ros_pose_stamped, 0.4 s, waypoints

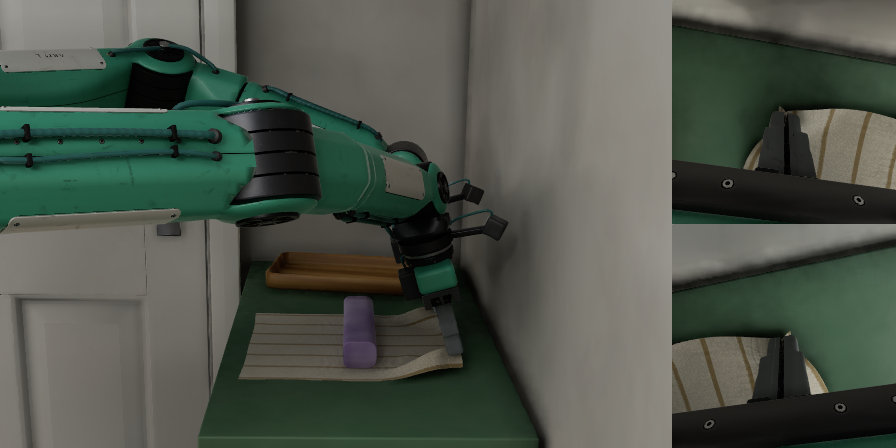R 783 72 896, 26 -10 -96, -34 -94 0, 2. L 838 232 896, 27 -8 -96, -34 -94 -1, 2. Base. Camera 265 -937 1332, 32 92 -24, 94 -33 1
right_pose: {position: {x: 0.7829, y: 0.0715, z: 0.8958}, orientation: {x: 0.975, y: -0.172, z: 0.140, w: 0.025}}
right_gripper: {position: 0.0018}
left_pose: {position: {x: 0.8379, y: 0.2319, z: 0.8960}, orientation: {x: 0.975, y: -0.170, z: 0.140, w: 0.019}}
left_gripper: {position: 0.0018}
base: {forward: 0.0000, left: 0.0000, turn_left: 0.000}

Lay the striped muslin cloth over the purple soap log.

right_pose: {position: {x: 0.7066, y: 0.0995, z: 0.9610}, orientation: {x: 0.970, y: -0.170, z: 0.172, w: 0.031}}
right_gripper: {position: 0.0000}
left_pose: {position: {x: 0.7602, y: 0.2580, z: 0.9603}, orientation: {x: 0.970, y: -0.169, z: 0.172, w: 0.027}}
left_gripper: {position: 0.0009}
base: {forward: -0.0001, left: 0.0001, turn_left: 0.000}
